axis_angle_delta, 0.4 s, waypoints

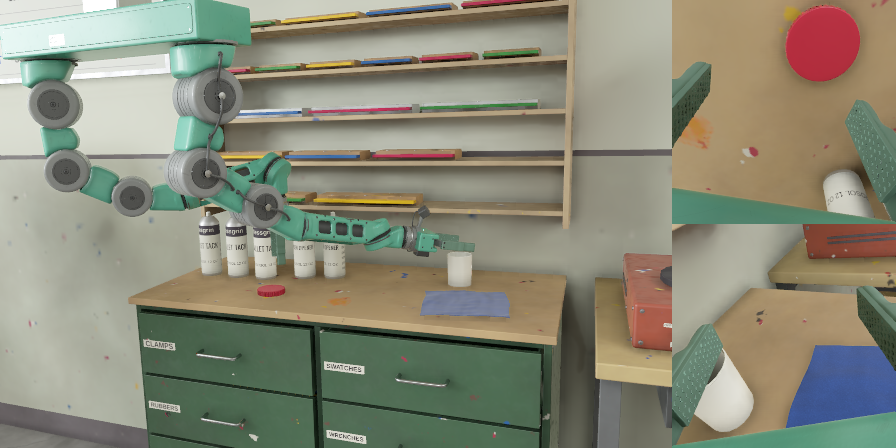R 564 -621 148, 61 -78 -16, -79 -62 0, 104. L 375 -148 117, 0 -1 -100, 75 66 0, 104. Base. Camera -1098 -1120 504, 87 46 -17, 46 -88 -3

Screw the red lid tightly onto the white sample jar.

right position: 0.0 0.0 0.0; rotation: 0.14 -0.11 0.98 0.2
left position: 0.0 0.0 0.0; rotation: 0.94 -0.33 -0.03 0.1
base: -0.2 -1.1 6.2
